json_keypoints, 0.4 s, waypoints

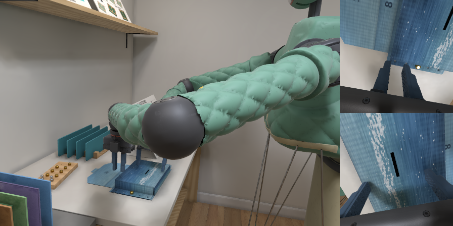R 629 98 59, 7 0 -100, 100 -6 7, 102. L 719 224 90, 0 1 -100, -100 6 0, 22. Base. Camera 357 1086 517, 19 -96 -22, -98 -21 5
{"right": {"points": [620.0, 98.6, 178.6, 568.0, 102.0, 54.6, 689.0, 94.4, 63.2]}, "left": {"points": [719.1, 222.5, 209.7, 698.4, 225.1, 89.7, 740.4, 222.5, 89.8]}, "base": [0.0, 0.0, 0.000]}

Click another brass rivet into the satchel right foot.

{"right": {"points": [575.2, 96.1, 176.7, 570.7, 96.3, 48.0, 658.8, 90.8, 78.9]}, "left": {"points": [829.8, 185.9, 202.6, 809.3, 186.7, 82.5, 851.2, 184.1, 82.7]}}
